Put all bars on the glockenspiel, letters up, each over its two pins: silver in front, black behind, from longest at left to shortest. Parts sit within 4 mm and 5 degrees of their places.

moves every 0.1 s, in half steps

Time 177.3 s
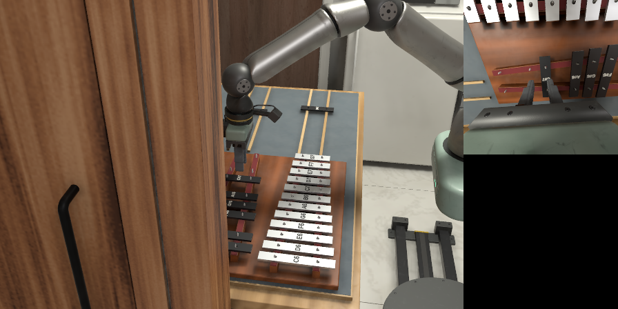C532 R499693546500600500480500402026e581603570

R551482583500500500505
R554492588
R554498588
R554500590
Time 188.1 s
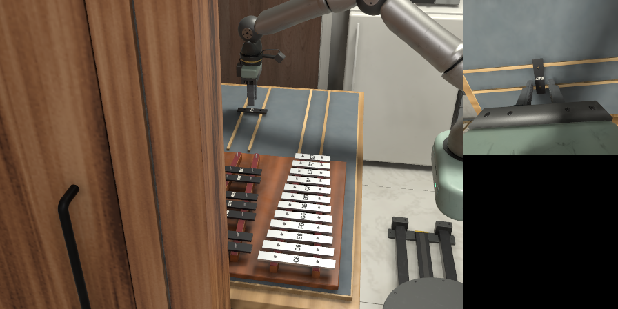C532 R508700645500600500480500402031e588611616

R500516502
hold
hold
hold
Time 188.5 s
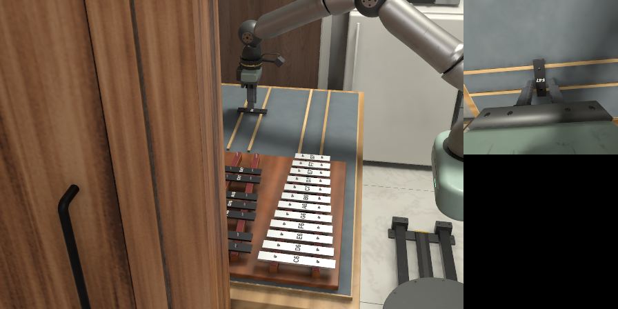C532 R508703645500600500480500402031e587612616

R500510500
R500520500
R500524500
R500524500
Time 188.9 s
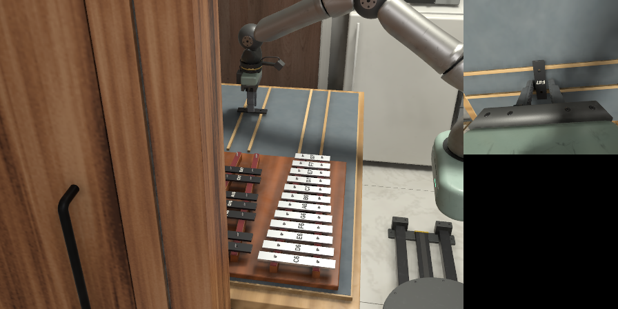C532 R508707645500600500480500402031e587613616

R500518500
R500510500
hold
hold
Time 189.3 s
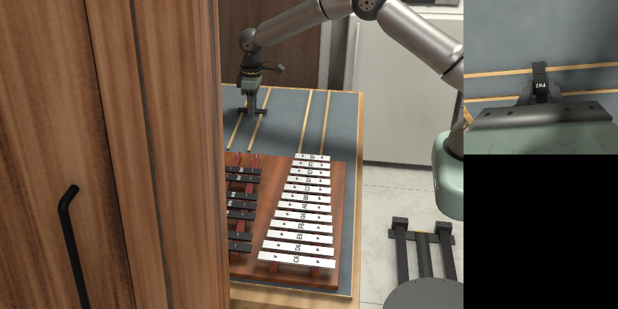C532 R508709645500600500480500402031e586614617

R500500500500502500497
hold
R500500500500500500497
hold
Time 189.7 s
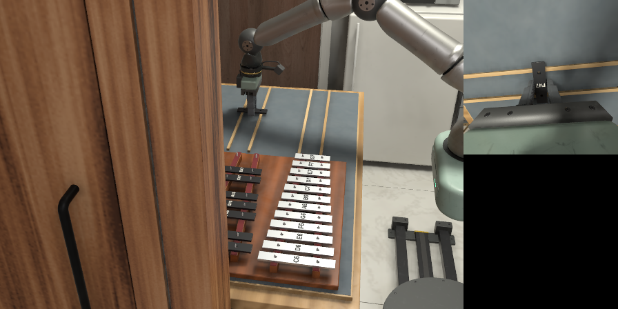C532 R508709645500600500479500402025e586614617

R500500500500500500497
hold
R500500500500500500497
hold
R500498500
R500488500
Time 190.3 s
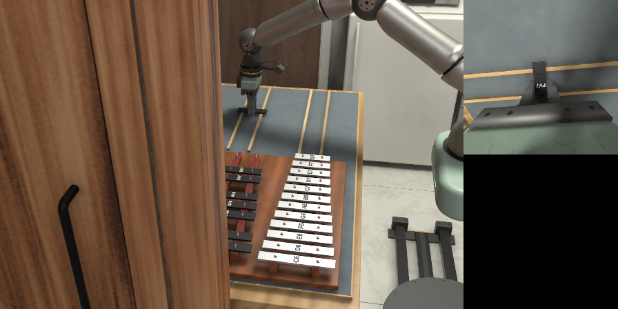C532 R508709645500600500479500402023e586614617

R500472498
R501450496
R499432487
R496428460
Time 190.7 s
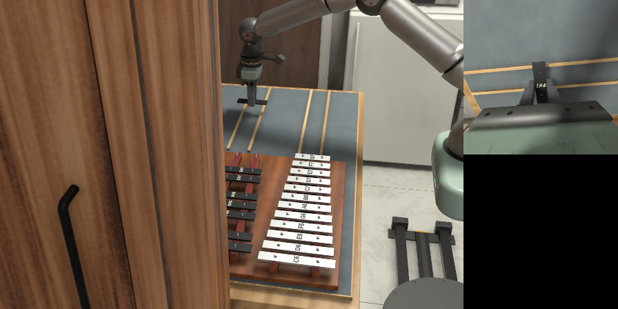C532 R508701645500600500479500402023e588610615

R493438429
R490464404
R491488394
R491500392
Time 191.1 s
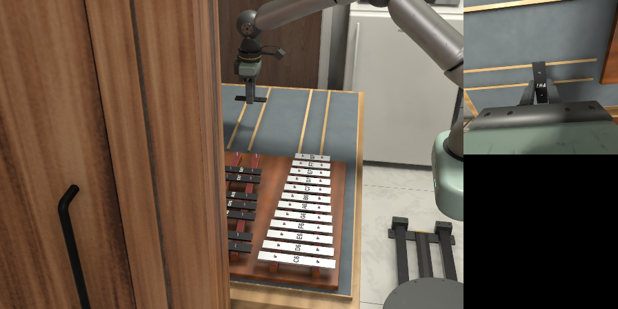C532 R507690625500600500479500402023e590601605

R491500392
R491500390
R489500389
R491500392
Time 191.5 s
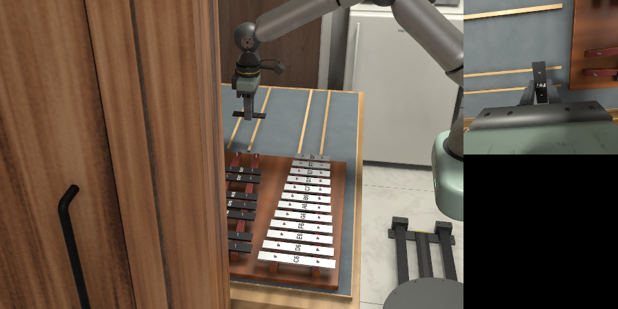C532 R505690600500600500479500402023e588598594

R491502392500498500500e490498461
R491504392
R490512395
R492524416
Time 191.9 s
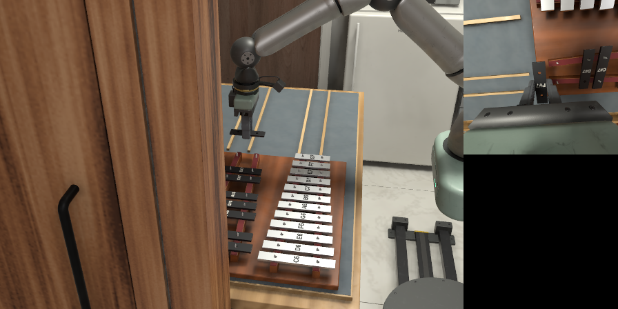C532 R503692576500600500480500402023e586598584

R494532445
R498526473
R500514490
hold
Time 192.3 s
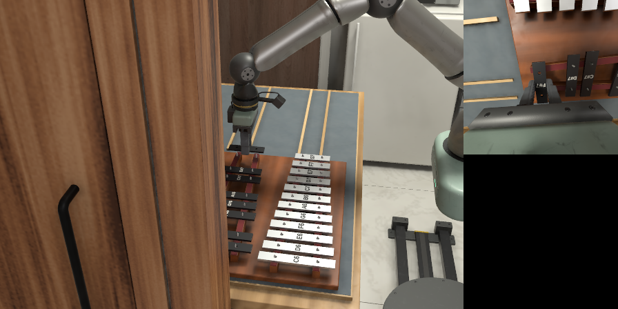C532 R502697568500600500480500402023e583600581

hold
hold
R500508502
R500516502
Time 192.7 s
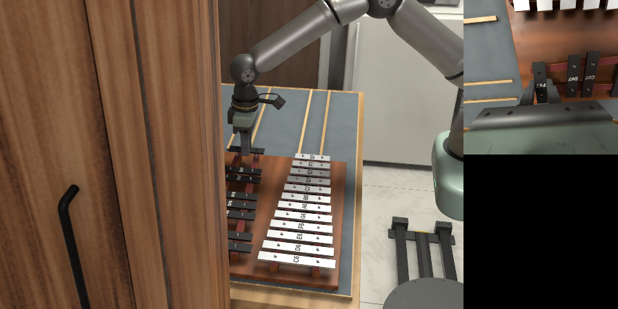C532 R502698568500600500480500402023e583601581

R500520500
R500518500
R500514500
R500510500
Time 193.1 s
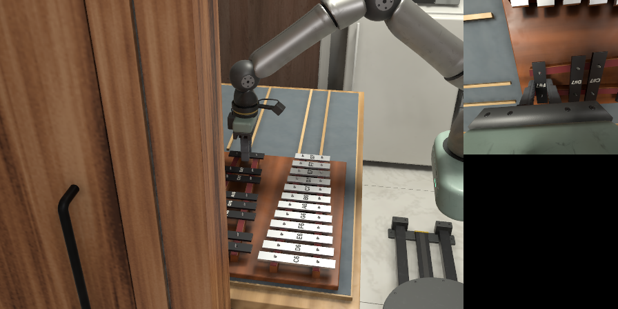C532 R502702568500600500480500402023e582602581

hold
R500502500
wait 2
R500500500500502500503
hold
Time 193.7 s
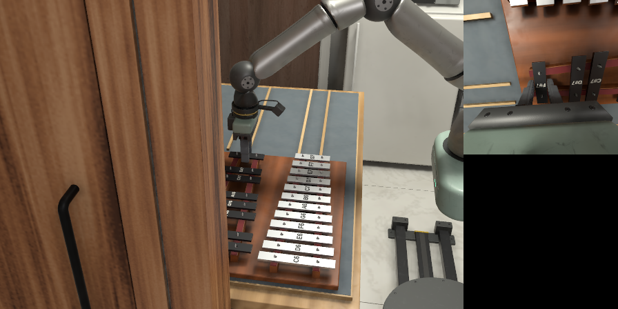C532 R502702568500600500479500402026e582602581

R500494500
R500484500
R500466500
R500444500
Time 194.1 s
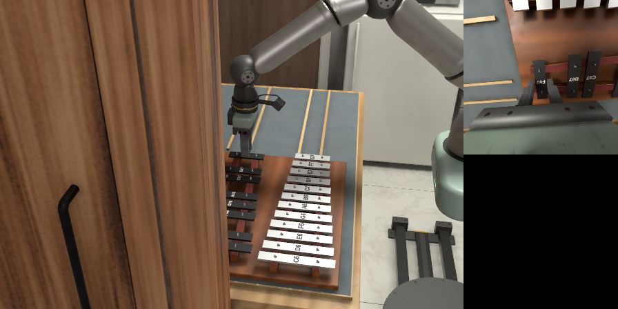C532 R502699568500600500479500402026e583601580

R502424500
R504408499
R515402495500500498540
R530404492500500498540
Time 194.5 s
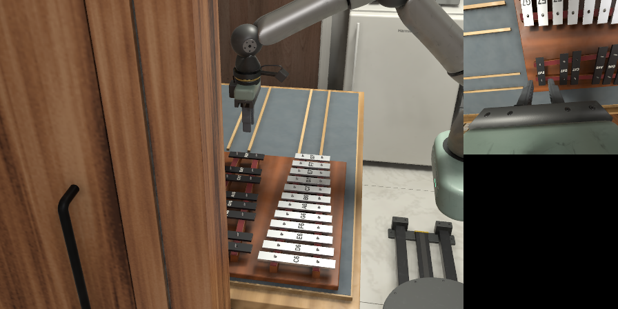C532 R505676568500600500479500402046e589594580

R541420491500500500540
R543444491500500500540
R532468493500500500540
R517484496
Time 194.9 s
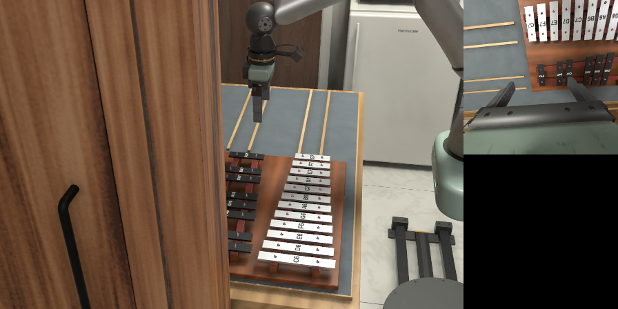C532 R513665566500600500479500402110e599586579

hold
hold
R500500500
hold
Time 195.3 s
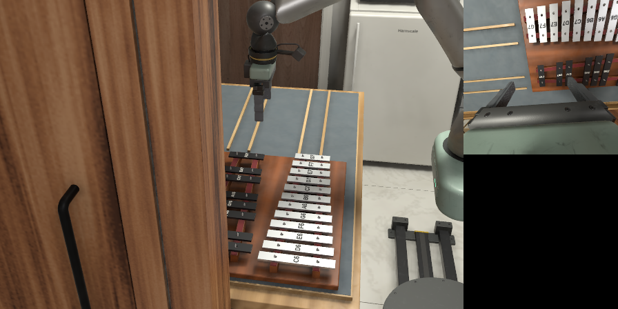C532 R513665566500600500479500402110e600585578

hold
hold
hold
hold
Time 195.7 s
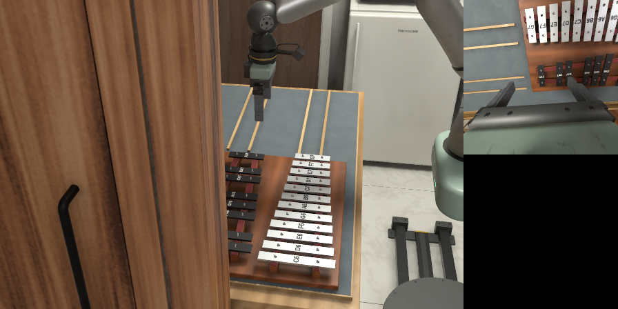C532 R513665566500600500479500402110e600585578

done
